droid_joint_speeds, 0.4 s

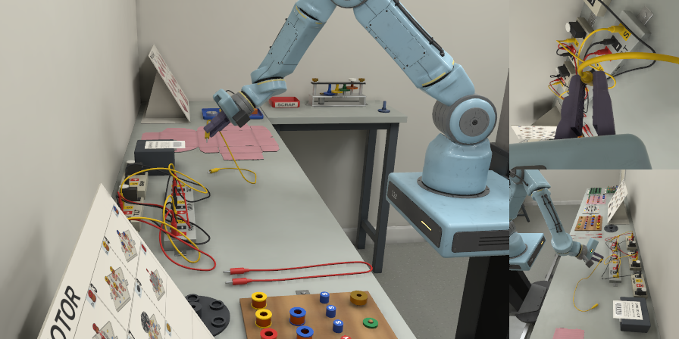R joints 7 39 -26 112 -53 -53 -58, 637 -171 167, 77 17 -62, -43 -58 -69, 10. Torso joints 529. Base. Camera 711 1104 511, -14 -93 -33, -99 14 2

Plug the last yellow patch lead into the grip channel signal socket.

[-0.92, 0.28, -0.56, -0.03, 0.67, 0.24, -1.72, 0.99, 0.001, 0.000, 0.000, 0.000]
